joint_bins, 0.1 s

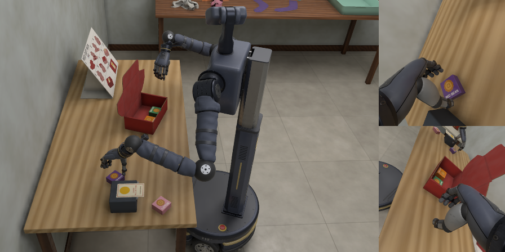R joints 28 52 -20 108 94 -91 -55, 433 -248 925, 0 3 -100, -2 100 3, 43, tips 15 17 124, 21 76 125, 4 76 125, -13 77 122, -28 78 110. L joints -22 45 31 115 58 -69 -23, 404 471 850, 4 13 -99, -95 31 0, 75, tips 15 -2 124, 21 -92 126, 4 -92 125, -13 -93 121, -28 -94 108. Torso joints 686. Base. Camera -214 1536 2069, 20 -75 -62, -96 -29 4

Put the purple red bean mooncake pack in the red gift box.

128 128 128 128 128 128 128 116 128 128 128 128 128 128 128 128 128 128 128 128 128 128 128 128 126 126 126 127 131 126 196 128 127 128 128 129 128 127 130 128 128 130 128 128 130 128 128 128 128 128
